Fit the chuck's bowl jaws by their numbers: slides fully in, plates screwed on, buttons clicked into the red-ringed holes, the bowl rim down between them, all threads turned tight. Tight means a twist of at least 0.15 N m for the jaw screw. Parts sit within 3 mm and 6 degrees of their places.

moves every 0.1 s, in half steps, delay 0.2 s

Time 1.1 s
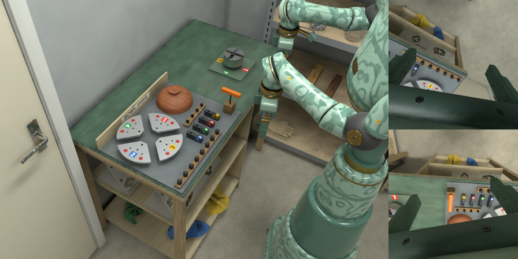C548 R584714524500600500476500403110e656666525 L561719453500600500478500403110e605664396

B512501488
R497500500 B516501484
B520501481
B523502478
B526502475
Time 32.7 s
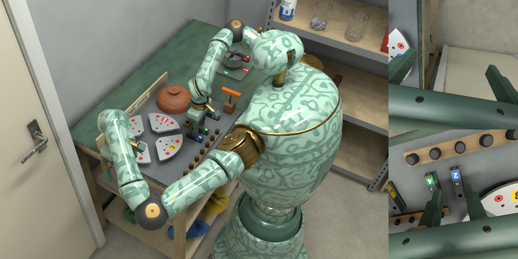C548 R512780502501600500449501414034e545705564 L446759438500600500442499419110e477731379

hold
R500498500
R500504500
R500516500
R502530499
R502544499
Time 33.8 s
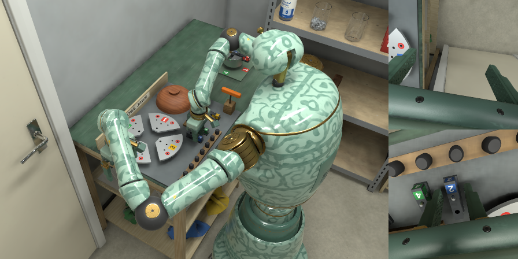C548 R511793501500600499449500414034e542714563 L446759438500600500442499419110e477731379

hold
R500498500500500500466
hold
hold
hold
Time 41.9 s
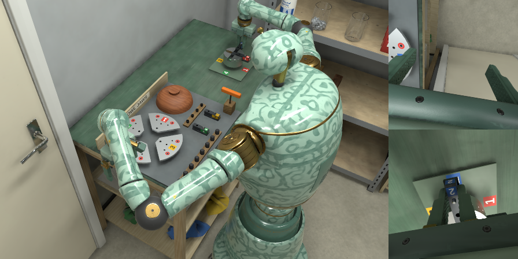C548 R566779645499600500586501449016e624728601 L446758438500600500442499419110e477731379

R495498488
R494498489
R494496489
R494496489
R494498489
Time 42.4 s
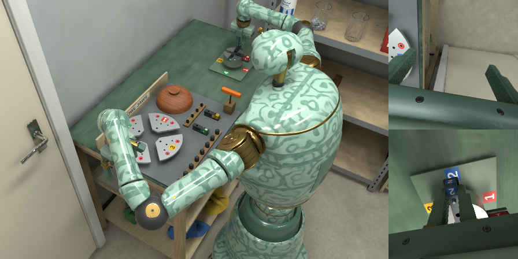C548 R565779642499600500586501449016e624728601 L446758438500600500442499419110e477731379

hold
hold
R500496497
hold
hold
hold
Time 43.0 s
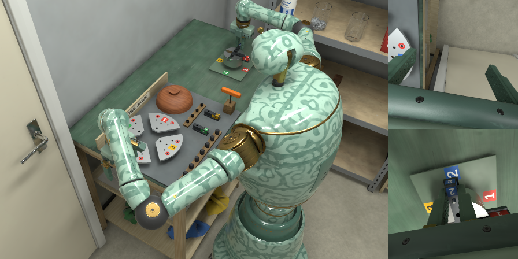C548 R565779642500600500586501449016e624728601 L446758438500600499442499419110e477731379

hold
hold
R500496497500500500500
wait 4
R502496499
hold
hold
R502498499500500500515
hold
hold
R500500500
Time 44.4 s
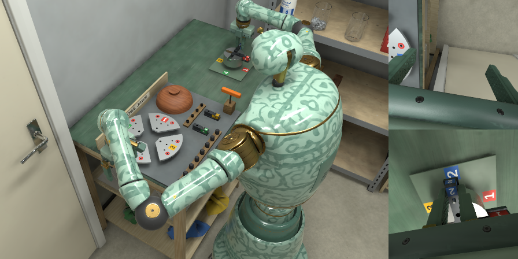C548 R565779642500600501586501448031e624728601 L446758438500600500442499419110e477731379

R500498500
R499486498
R499468498498500501500
R499442498498504501500
R499418496500512500500
R496404485500524500500
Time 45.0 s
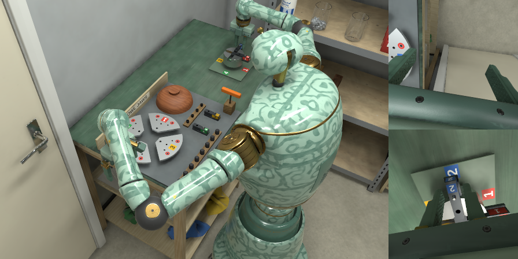C548 R564776642499600500586501449031e624727601 L446759438500600500442499419110e477731379

R490408466500532500500
R479434434500536500500
R472462409500538500500
R468484395499538498500
R465494391497534500503
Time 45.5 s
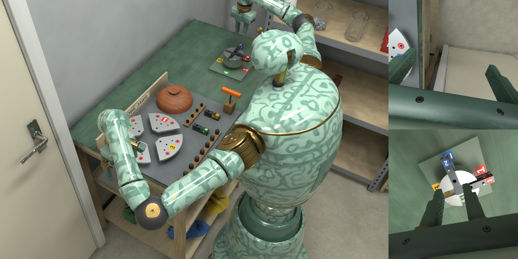C548 R562755635499600501573501431031e624719601 L446758438500600500442499419110e477731379

R464500390497532500500
R467500390498532501500
R465502389498532501500
R465502389497532500500
R465500389497532500500
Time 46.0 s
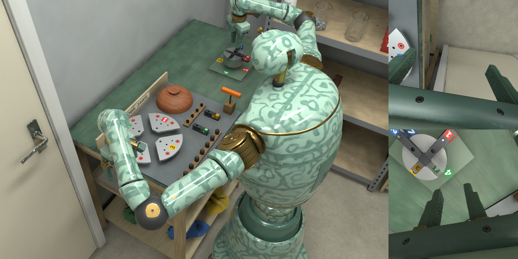C548 R554753608499600501548501412034e624716601 L446759438500600500442499419110e477731379

R467500390497532500500
R467500390498532501500
R464500390498534501500
R464500390498534501500
R465502389497532500500
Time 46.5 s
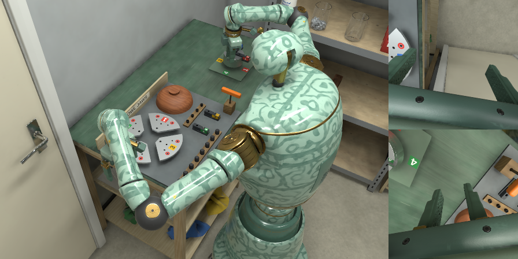C548 R545753580499600501521501402034e613711601 L446758438500600500442499419110e477731379

R465502389497532500500
R465506389498532501500
R466520393498536501500
R468538402498540501500
R475566419498542501500
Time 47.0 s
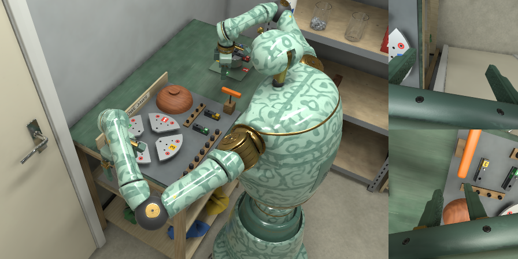C548 R536753552500600501491501400034e592702597 L446758438500600499442499419110e477731379

R483588441498540501500
R492596468497536503500
R497590487497528503500
R501566494497518503500
R500542497498512501500
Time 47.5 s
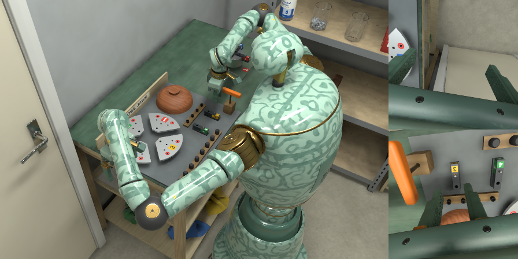C548 R531770534500600501457501410034e573704591 L446759438500600500442499419110e477731379

R500518497
hold
hold
R500502500
R500514500
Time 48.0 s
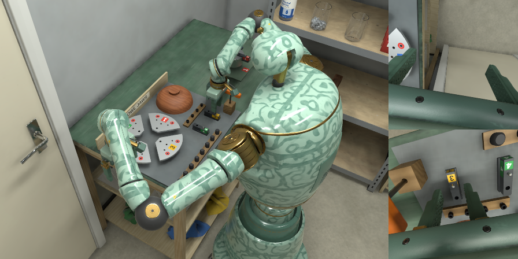C548 R531780534500600500449500414034e572710591 L446758438500600500442499419110e477731379

R501526502e500528503
R503542500499500498500
R501550502
R500546500
R500534500
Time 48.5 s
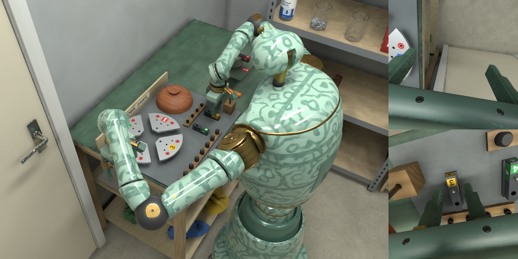C548 R531787534500600500448500414034e571715591 L446758438500600500442499419110e477731379

R502518499
hold
hold
R500498500498500501466
hold
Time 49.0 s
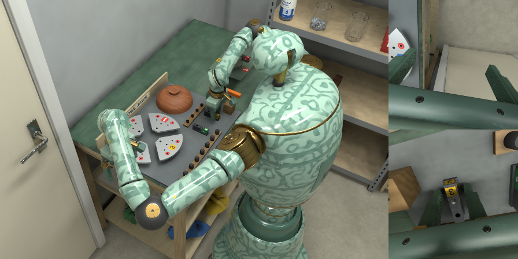C548 R531793534500600500449500414034e571721591 L446758438500600500442499419110e477731379

R502500499500500500500
hold
hold
hold
R502486499
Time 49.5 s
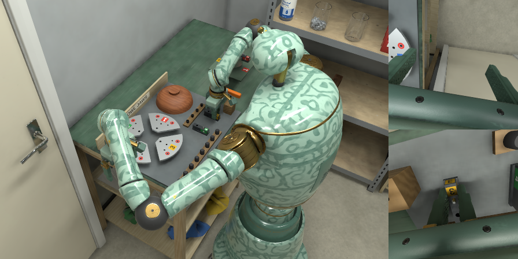C548 R531793534500600499448500414016e571721591 L446759438500600500442499419110e477731379

R501470502500498500500
R501440504501490502500
R502414509500478500500
R501396517500456500500
R500390528500434500500e534456510
R501390538500420500500e540462511
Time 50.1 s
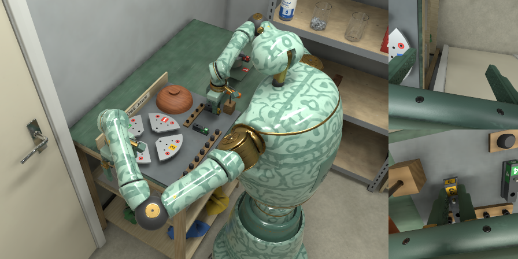C548 R531782535500600499455499411016e573713592 L446759438500600500442499419110e477731379

R502396547500414500500e544470513
R504408564500408500500e550486516
R503428583503402500500
R503452601503404500500
R503472611502410499500
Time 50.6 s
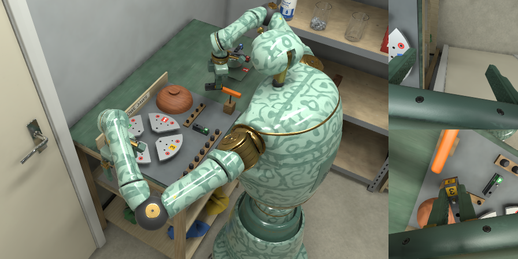C548 R531756546500600499523499403016e584705596 L446759438500600500442500419110e477731379

R504488616500414500500
R506496617501416502500
R506502617503418500500
R506504617503418500500
R506510617502418499500
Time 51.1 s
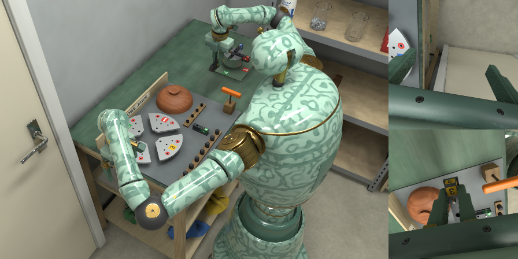C548 R532749573500600499586500449016e597713600 L446759438500600500442500419110e477731379

R507518616500418500500e515528503
R506526614501418502500e511532501
R506532611501418502500e503532500
R506540609503418500500e490540498
R504544606503418500500e478546495
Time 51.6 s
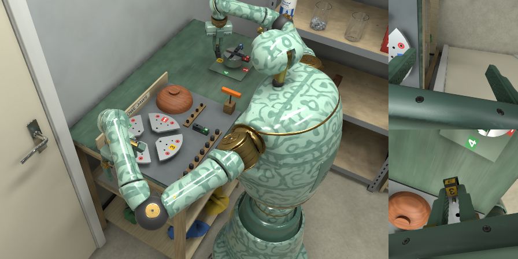C548 R533753603500600499598501519016e601722602 L446758438500600500442499419110e477731379

R503544598503422500500
R504540587502432499500
R506530565502450499500e476518493
R506520539502468499500e487506497
R504508520501484502500
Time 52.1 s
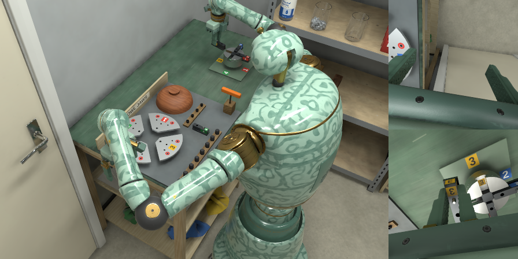C548 R533763629500600500563501577016e595732600 L446758438500600500442499419110e477731379

hold
hold
hold
hold
hold
